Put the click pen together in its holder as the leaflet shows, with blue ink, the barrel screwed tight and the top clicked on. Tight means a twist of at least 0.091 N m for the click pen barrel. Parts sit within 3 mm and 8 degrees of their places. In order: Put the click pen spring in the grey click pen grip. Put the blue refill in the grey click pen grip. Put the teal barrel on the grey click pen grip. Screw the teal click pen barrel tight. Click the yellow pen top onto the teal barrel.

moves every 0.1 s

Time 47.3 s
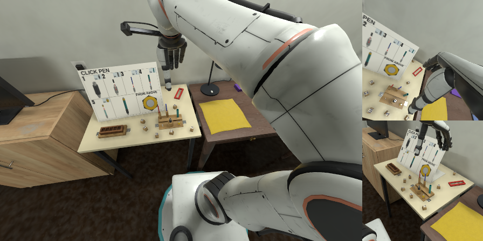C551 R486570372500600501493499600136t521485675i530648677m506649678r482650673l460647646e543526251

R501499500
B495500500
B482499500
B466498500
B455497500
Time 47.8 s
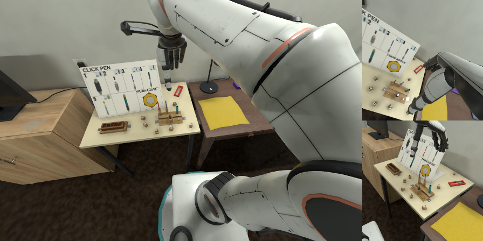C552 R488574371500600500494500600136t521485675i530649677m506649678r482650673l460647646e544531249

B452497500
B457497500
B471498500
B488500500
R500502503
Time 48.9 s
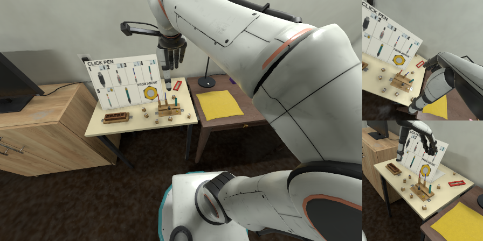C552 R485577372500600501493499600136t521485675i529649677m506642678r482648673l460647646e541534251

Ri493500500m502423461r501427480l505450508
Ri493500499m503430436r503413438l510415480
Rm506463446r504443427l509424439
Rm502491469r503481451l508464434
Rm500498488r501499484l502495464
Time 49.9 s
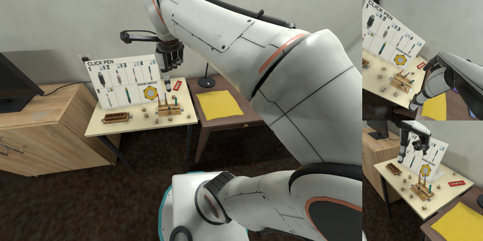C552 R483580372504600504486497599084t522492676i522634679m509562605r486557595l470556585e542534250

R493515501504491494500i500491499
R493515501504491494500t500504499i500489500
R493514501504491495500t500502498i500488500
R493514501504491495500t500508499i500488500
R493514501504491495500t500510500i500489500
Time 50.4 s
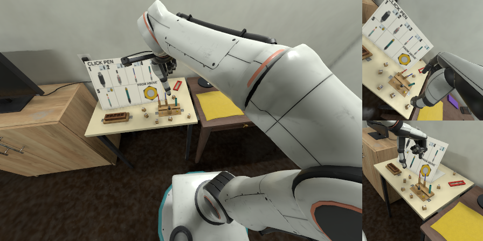C552 R480588373514598511470493595065t522504677i522618678m509562605r486557595l470556585e543534251

R493514501504490495500t500512500i500488500
R493515501504490495500t500512500i500488500
R494515500504490495500t500511500i500488500
R494515500504490495500t500511500i500488500
R494514500504489494500t500510500i500488500
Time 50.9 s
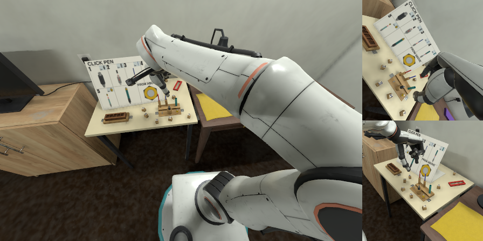C552 R476596375521595522452491587038t522521677i522600678m509562605r486557595l470556585e543534251

R494515501504489494500t500511500i500487500
R494515501504491495500t500511500i500494500
R494516501503492496500t500511500i500495500
R495515501502494497500t500511500
R496515501502496498500t500512500
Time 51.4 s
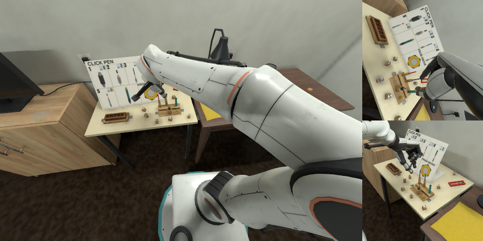C552 R473605376527591532437492577013t522540677i522587679m509562605r486557595l470556585e543533252

R495514501502496499500t500506499i501492498m500500499r500500498l500500499
R495515500502496498500t500501500i500499500m500500501r500500499l500499500
R495515501502496498500t500501500i500499500m500500501l500499500
R496516501502495498500t500509498i500494498m500500498r500501498l500500498
R496515501502495498500t499503500i499502500m499500500r500501500l500501500
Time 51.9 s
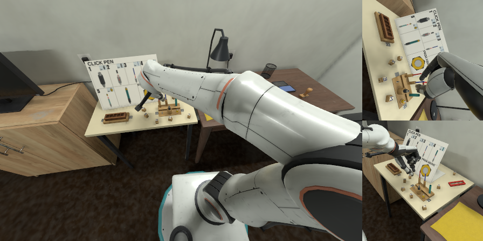C552 R470613377528589537431492572001t522549676i523581677m509562604r486557592l469555583e541533254

R496515500502495498500r500500501
R496515500502495498500m500500501l501500501
R497514501502496498500
R498508500501498498500t500499500
R500502500i500501500
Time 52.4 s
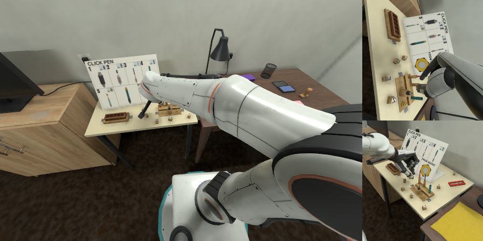C552 R468620378529586541426493567006t521547677i522586678m509562606r486557594l470555584e539533257

hold
hold
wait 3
R501498500
hold
hold
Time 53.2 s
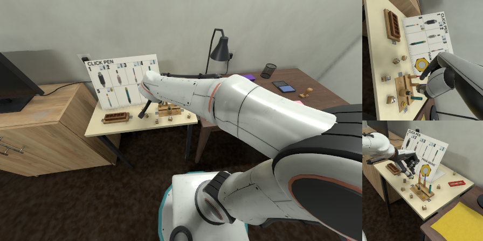C552 R468619378529586541426493567006t521546676i522586678m509562606r486557594l470555584e539533257

hold
R501509501
R501519503
R500529504
R500534505
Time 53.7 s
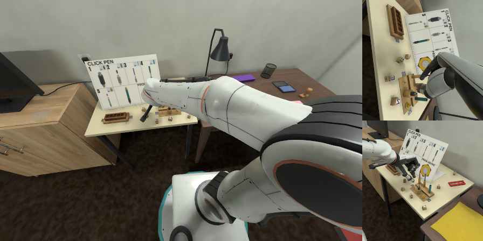C552 R468627379529586541426493567006t521546677i522586678m509562606r486557594l470555584e537533260

R500534504
R501532503
R501527501
R501522500
R501516499
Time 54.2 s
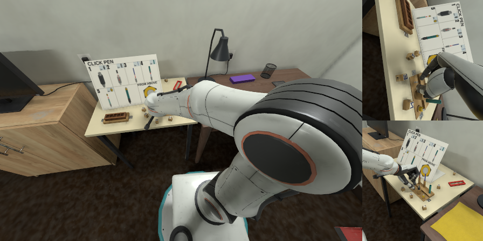C552 R467644381529586541426494567006t521546677i522586678m509562606r486557594l470555584e531533267

R501512499
R501506499
hold
hold
R501499500t500503500i500498500
Rt500505500i500496500
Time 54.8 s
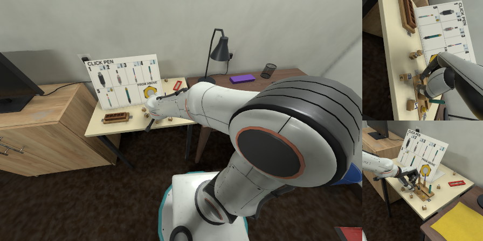C552 R467647380529586541426493567006t521546677i522586678m509562606r486557594l470555584e530533269

hold
Rt500504500i500496500
Rt500504500i500496500
Rt500504500i500496500
Rt500504500i500496500
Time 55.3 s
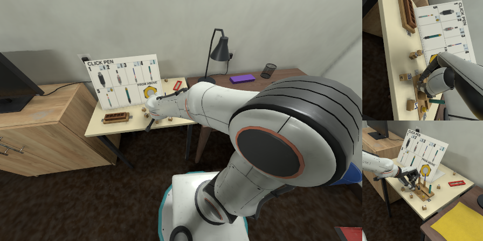C552 R467647380529586541426493567000t521554677i523579678m509562605r486557594l470555584e530533269

Rt501500500i500499500
Rt501503499i501496499m500500498r500500498l500500499
Rm500500496r500500496l500501497
Rt500505499i501496499m500500495r500500496l501500496
R500495500m500500495r500500496l501501496
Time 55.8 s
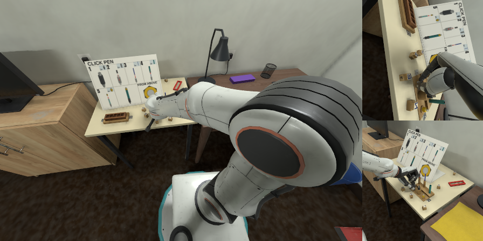C552 R467647380529586541426493567000t522554677i523578678m509562602r486557591l470556582e530533269

R500491500m500500496r500501497l500501497
R500488500r500501497
R501487500500499500500
R503484500500497500500
R505482500500495500500
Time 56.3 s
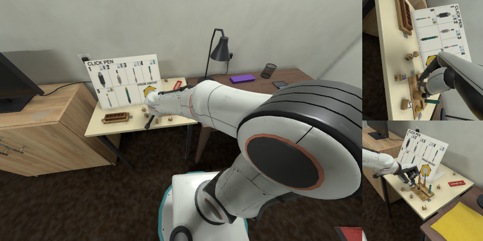C552 R468640381528586542425493565000t521555677i523578678m509562598r486558587l469557579e532533265

R505486500500493501500
R505491500499491501500
R505495500499491500500
R504495501500492500500
R504497500500494500500
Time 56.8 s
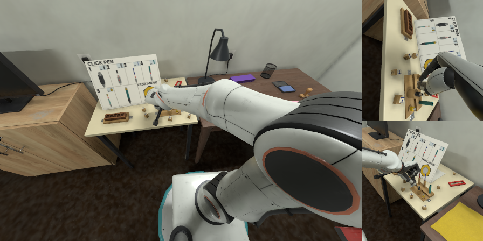C552 R469636381522586545415493553000t521555677i523578678m509562598r486558587l469557579e536533261

R504497500500495500500
R503497500500495500500
R503497500500495500500
R504497500500495500500
R504496500500494501500
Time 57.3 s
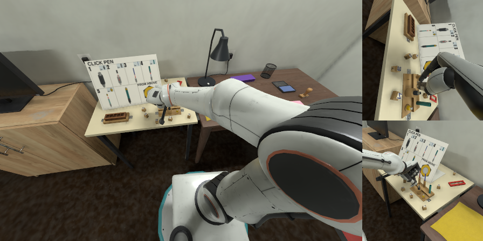C552 R471634381518586548411493545000t521555677i523578678m509562598r486558587l469557579e536533260

R504496500499493500500
R505496500499492500500
R506494500500490501500
R507492501500487501500
R508490502500484500500
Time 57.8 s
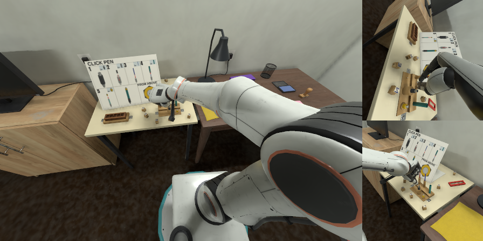C552 R473632381510586549405493531000t521555677i523578678m509562598r486558587l469557579e537533258

R510490502500483500500
R510490502499482500500
R510491502499482500500
R510493502499482500500
R509495502499482500500t502504499m500500499r499501499l501500499
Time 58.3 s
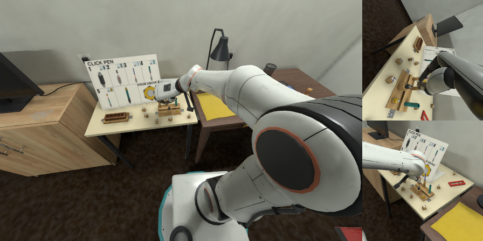C552 R477626382491586550400493495000t521555677i523578678m509562598r486558587l469557579e535533263

R508496502499482500500
R507498501499482500500
R507505501499487499500
R508515502
R506515501
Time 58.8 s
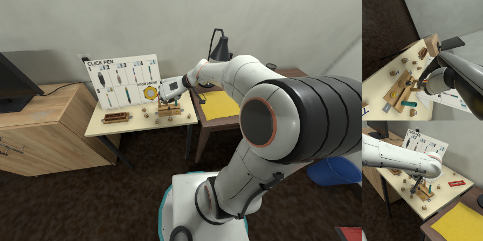C551 R480624387479586547405493471000t522555677i523578678m509562597r486558586l470557578e534530277

hold
hold
hold
R501500499
hold
R501500498
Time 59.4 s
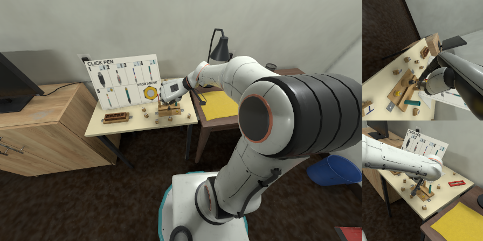C552 R480630383480586546405493471000t522555677i523578678m509562597r486558586l470557578e534533274

R502500498
hold
R501501499
hold
hold
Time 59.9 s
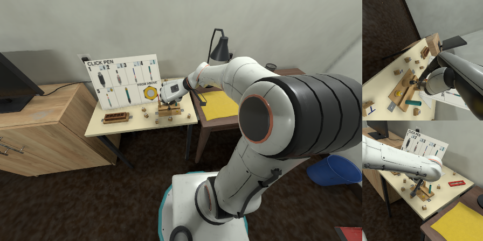C552 R480630383480586546405493471000t522555677i523578678m509562597r486558586l470557578e534533274

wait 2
R500499500
hold
R501501500
R501502500
R501502500
R500502499
R500502499
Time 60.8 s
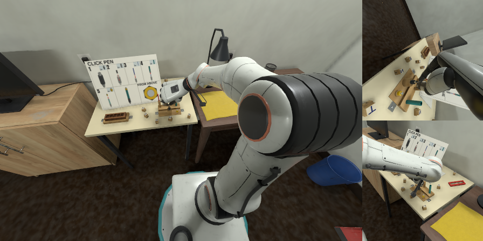C552 R480631383480586546405493471000t522555677i523578678m509562597r486558586l470557578e534534274

hold
hold
hold
R501500500
R501501500
R501502499
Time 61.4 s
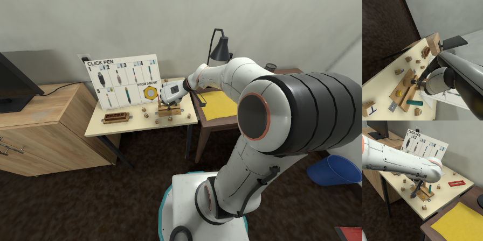C552 R480632383480586546405493471000t522555677i523578678m509562597r486558586l470557578e534534275

hold
hold
hold
Rt500502499i500498499
Rt500499500i500499500
Ri500501500
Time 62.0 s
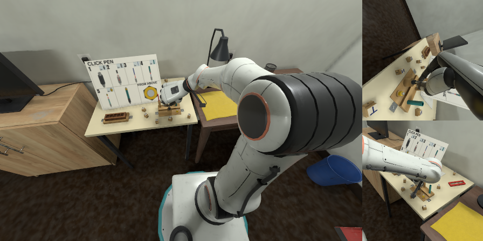C552 R481633383480586546405493471000t522554677i523578678m509562597r486558586l470557578e534534275

Rt500499500i500502500
Rt500498500i500503500
Rt500497500i499503500
Rt500493500i499507500m500500503r500500503l500499502
Rl500498504
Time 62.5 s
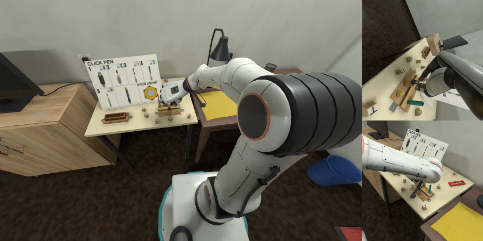C552 R481633383480586546405493471001t522550677i523582678m509562598r486558587l470557578e534534275

Rt500496500m500500503l500499505
Rt500499500m500500503r500500503l501499503
Rm500500503r500500503l501500503
Rm500500503r500500503
R500495501m500500503r500500502
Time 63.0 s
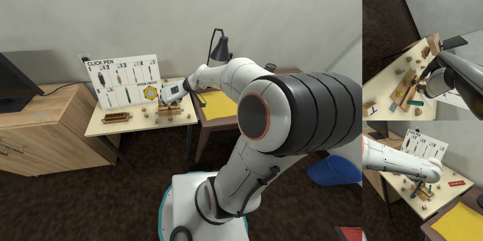C552 R481633383480586546405493471007t522546677i522587678m509562603r486558592l470555584e534534275

R499487502499502500500r500499502
R498483504496506500500
R496483508492511501500
R495485512490514501500
R495486513490515500500
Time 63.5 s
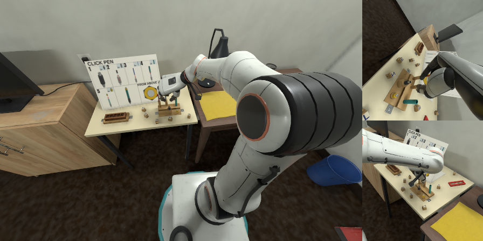C552 R479625387487592538401490489007t522546677i522587678m509562605r486557594l470555585e533534275

R494485513490515500500
R494485513490516501500
R495485512491516501500
R495485512491515501500
R495486512491515501500
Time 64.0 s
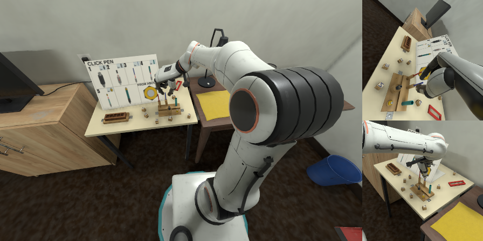C552 R476618393494598521403490520007t522546677i522587678m509562605r486557594l470555585e532534279

R495487512490516500500
R496494510492514500500
R497506508495509500500
R499514505498505501500
R500517502
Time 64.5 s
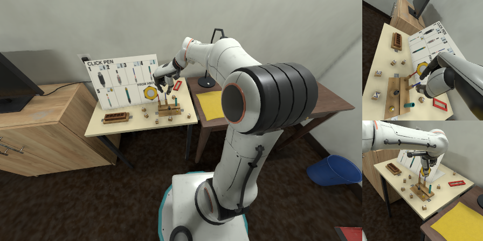C552 R474620398497599510408493539007t522546677i522587678m509562605r486557594l470555585e530536284

R501513499
R501506499500500500500
R501501499
hold
hold
R501499500t500506500i500494500
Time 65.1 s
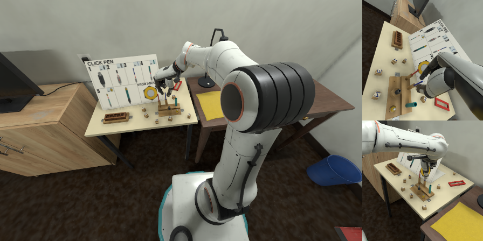C552 R474622398497599510408493539007t522546677i522587678m509562605r486557594l470555585e530536285

R501499501
Rt500506500i501494500
Rt500505500i501494500
Rt500505500i501494500
Rt499505500i500494500
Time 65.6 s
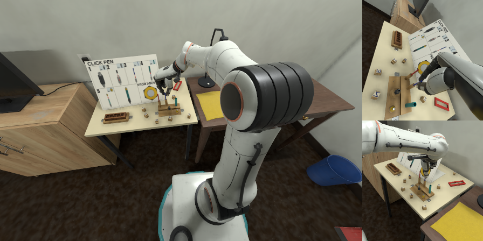C552 R474622398497599510408493539000t522554677i523578679m509562605r486557594l470555585e530536286

Rt500503499i500496499
Rt501507497i501492497m500500498r500500498l500500498
Rt501511496i502488495m500499495r500500496l501500496
R501498499t502515495i502492496r500500496l501501496
R501490499m500500495r500500496l501501496
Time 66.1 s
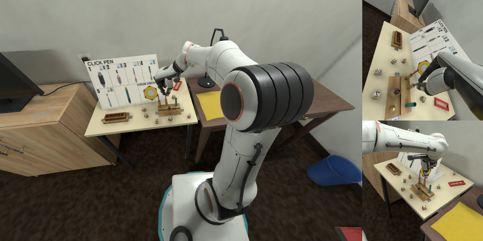C552 R474622398497599510408493539000t521554677i523576679m509561600r486557590l470556581e530536286

R501479499m500500496r500500496l501501496
R501471499t501512496i501489496m500500496r500501496
R501467499t501510497m500500496r500501496l500501497
R501465498m500500496r500501496l500501497
R502465496500499500500m500500496r500501496l500501497
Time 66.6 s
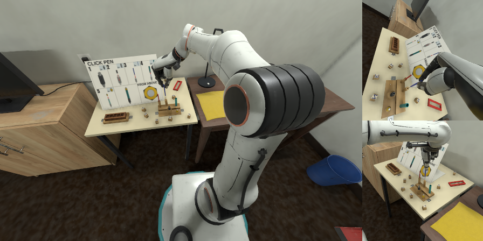C552 R475606397497599511408493539000t521556676i523577679m509562594r486558583l470558575e531535283

R504477491500493500500t501509497i502489496m500500496r499501497l500501497
R506491486500486500500t501510497i502488496m500501497r499501497
R508502483500483500500m500501497r499502498l500501498
R509505481499482500500i502489496m500502498
R510506479499482500500r500502499
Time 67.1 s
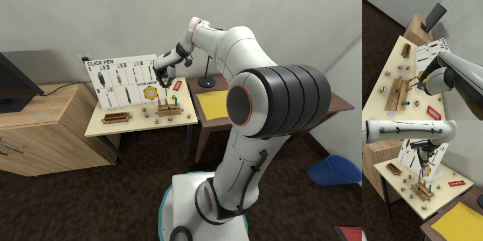C552 R478603389494599511401493513000t521555676i523577678m509564589r486560580l469559572e532535282

R509507480499483500500
R506510485499487500500
R504512490498491500500
R503508495
R502503498
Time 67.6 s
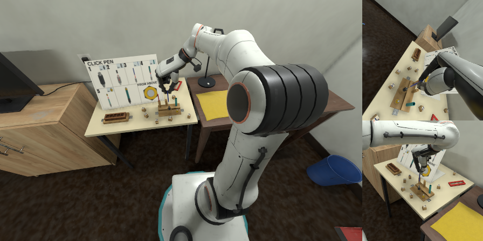C552 R480608384492599509400493496000t521555676i523577678m509564589r486561579l469559572e532535283

hold
hold
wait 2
R500500500
R500502501500500499500
R501503500
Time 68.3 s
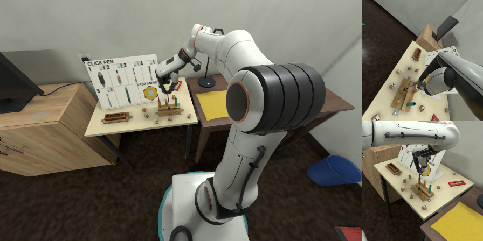C552 R480609384493599508400494496000t521555676i523577678m509564589r486561579l469559572e532536284

R501502499
hold
hold
R500501499t502511497
R500503499
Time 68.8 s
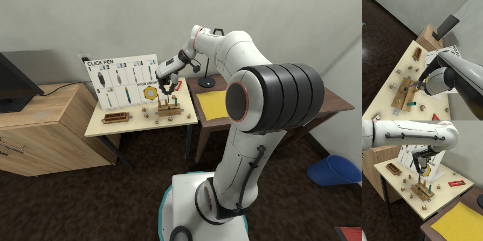C552 R480610384494599508400494496000t521555677i523577678m509564589r486561579l469559572e532536284

R501505500
R501506500
R501509499t502507498i501492497
R501510499t502504498i501495498m500499501r500500501l501500501
R501510499m500499502r500500502l501499502
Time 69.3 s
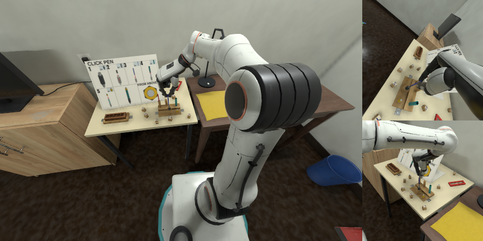C552 R480615384494599508400494496000t522555676i523578678m509564590r486560580l469559573e532536285

R501508499t501504499m500499503
Rm500499503r500499502l501499502
hold
hold
hold
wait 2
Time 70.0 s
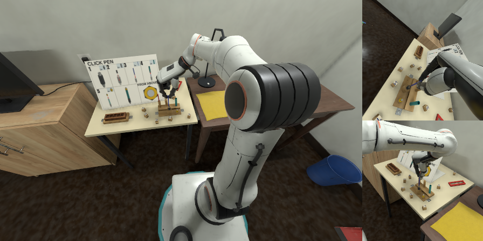C552 R480616384494599508400494496000t522555677i523578678m509563593r486559583l470558575e532536285

R500499500500500499500
R500500500500500498500
R500500499500500498500
hold
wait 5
R500499498
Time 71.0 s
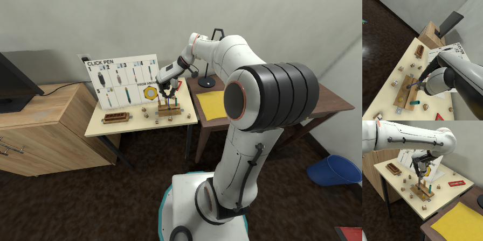C552 R480616384496600508400496496000t522555677i523578678m509563593r486559583l470558575e531536286

hold
hold
R501499500
R501499500501500499500
R501499499501500497500
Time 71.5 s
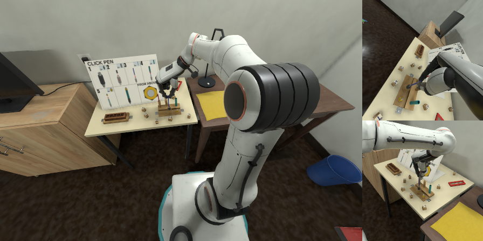C552 R480616384497600509400498496000t522555677i523578678m509563593r486559583l470558575e531536285

R500498499
R500498499501500499500
hold
R501499499
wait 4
R501500499
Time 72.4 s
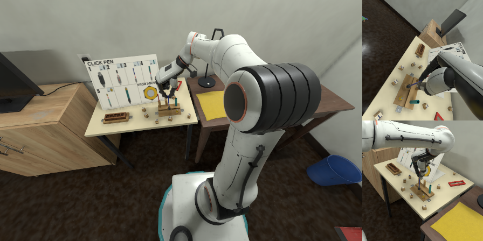C552 R480616384499600509400499496000t522555677i523578678m509563593r486559583l470558575e531536285

hold
R501501499
R501501499
R501502499
R501502499
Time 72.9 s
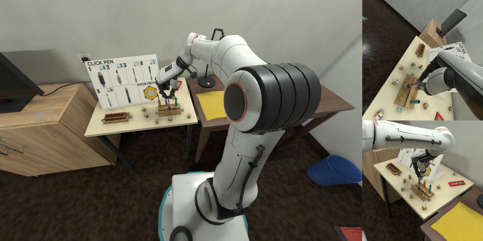C552 R480617384499600509400499496000t522555677i523578678m509563593r486559583l470558575e531536285

R501502499
hold
hold
hold
R500502499
R500505499
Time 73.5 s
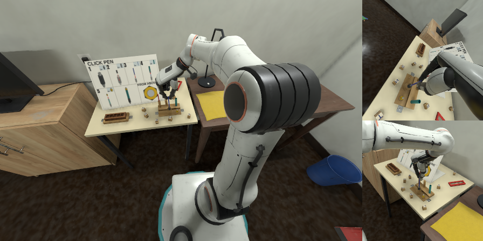C552 R480618384499600509400499496000t522555677i523578678m509563593r486559583l470558575e531536285

R501507500t500505498m500500501r499500501l500500501
R501507500
R501506499
R501505498
R501503499
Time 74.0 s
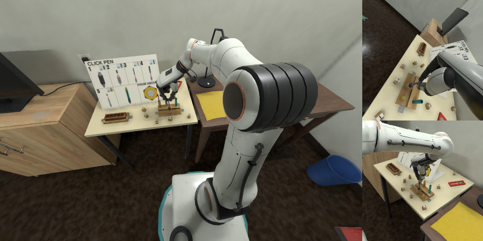C552 R480622384499600509400499496000t522555676i523578678m509563594r485559584l469558576e531536286

R501502500500500500500
hold
hold
R500499499
hold
